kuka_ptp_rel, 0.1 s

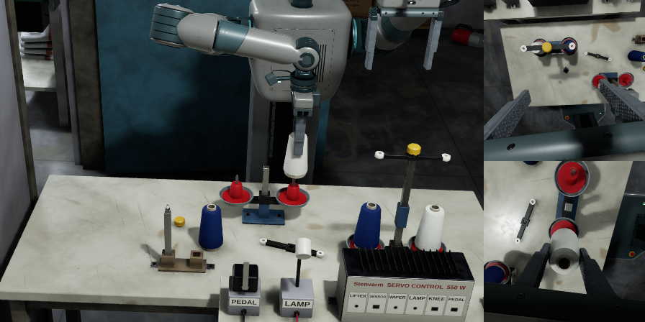R joints 116 25 -103 114 -69 80 0, 504 -65 240, 0 0 -100, -100 10 0, 53. L joints 130 12 -102 49 -58 113 -140, 657 123 538, 0 0 -100, 0 -100 0, 128. Torso joints 587. Base. Camera 2170 -398 1169, -86 10 -50, 9 100 4

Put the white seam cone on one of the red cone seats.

R: PTP_REL {A1 -0.74, A2 -0.05, A3 -0.45, A4 0.32, A5 -0.96, A6 -0.58, A7 0.35}
R: GRIP(47.6)
